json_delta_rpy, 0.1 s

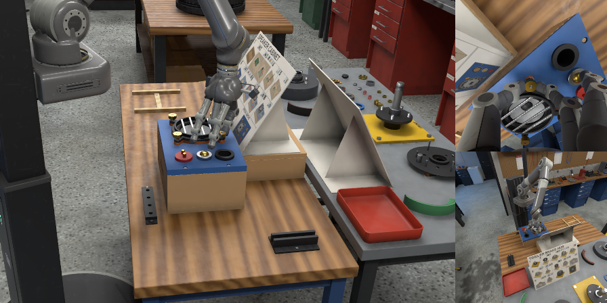R 446 -189 979, -8 -3 -100, -90 -43 9, 17, tips 0 -22 175, 30 101 174, 0 18 178, -30 100 174. Base. Camera -371 -1417 1694, 50 73 -47, 84 -55 5

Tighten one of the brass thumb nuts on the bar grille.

{"arm": {"position": {"x": -0.5, "y": 0.4, "z": 0.2}, "rotation": {"roll": 0.0, "pitch": 0.0, "yaw": -2.6}, "grip": 0.01}}
